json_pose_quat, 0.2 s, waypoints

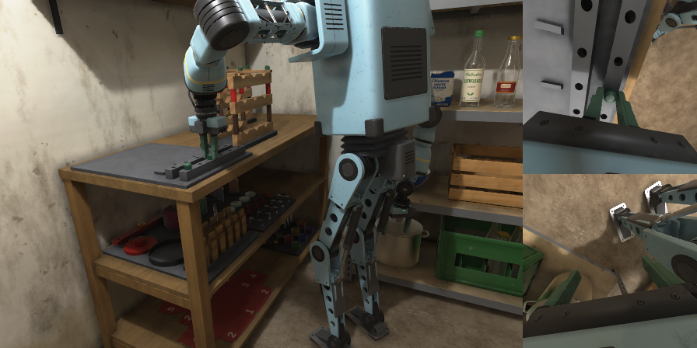R -26 -262 432, 6 13 -99, 31 94 14, 110. L 191 499 897, 0 0 -100, -91 -41 0, 24. Base. Camera -734 999 1172, 76 -57 -32, -61 -79 -4
{"right": {"position": [-0.026, -0.262, 0.432], "rotation": [0.017, 0.156, 0.985, 0.071], "gripper": 0.110}, "left": {"position": [0.191, 0.499, 0.897], "rotation": [0.001, -0.840, 0.543, -0.002], "gripper": 0.024}, "base": [0.000, 0.000, 0.000]}

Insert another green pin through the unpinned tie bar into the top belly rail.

{"left": {"gripper": 0.001}}
